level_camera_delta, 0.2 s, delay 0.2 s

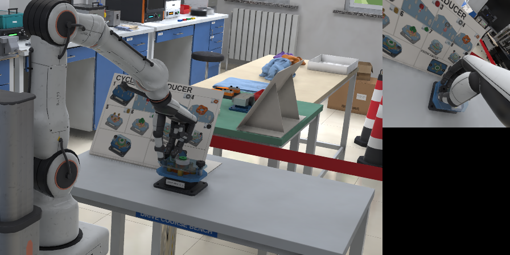R -26 617 1883, -1 100 -1, 62 2 78, 24, tips 21 35 178, 33 81 177, 9 80 177, -15 60 80, -31 60 73. Base. Camera 1565, 2 27 96, 100 -7 0

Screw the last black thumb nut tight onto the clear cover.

R498500516501500499503t501504498i500509501m500510501r500499501l501499501 B500500500
